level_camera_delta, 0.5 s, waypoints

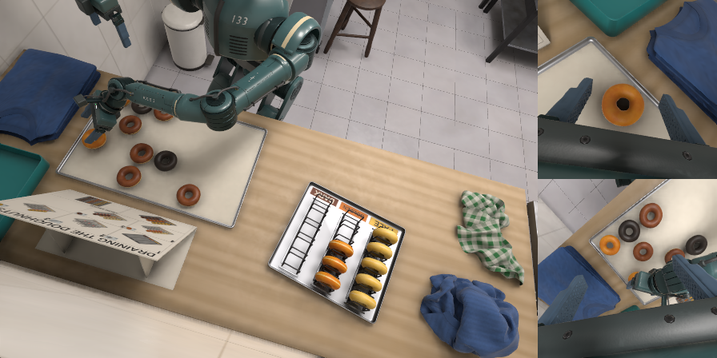R -371 631 708, 0 100 0, 78 0 -62, 110. L -492 866 548, -70 68 -21, -32 -4 95, 86. Base. Camera 1738, 8 91 41, 100 -9 0

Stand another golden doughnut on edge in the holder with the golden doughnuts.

R500500500 L489521504496505500500 B500500500
